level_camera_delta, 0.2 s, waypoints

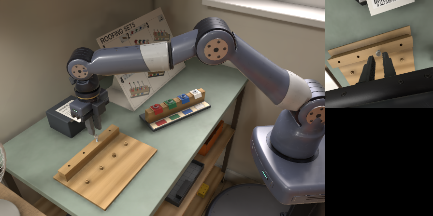R -201 576 640, 0 100 0, 52 0 85, 19. Base. Camera 672, 1 61 79, 100 -1 0

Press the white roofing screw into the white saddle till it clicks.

R500512500
